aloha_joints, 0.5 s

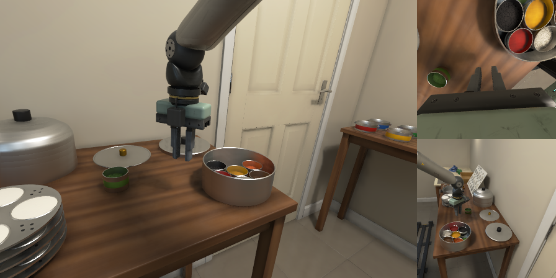R joints -35 23 -19 102 9 56 62, 510 165 105, 0 0 -100, -77 -64 0, 20. Torso joints 432. Camera 96 353 306, 80 -50 -33, -50 -86 7
[-0.605, 0.409, -0.336, 1.777, 0.155, 0.986, 1.082, 0.19, 0.432]

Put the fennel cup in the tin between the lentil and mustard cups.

[-0.648, 0.645, -0.290, 1.384, 0.191, 1.140, 1.206, 0.19, 0.432]
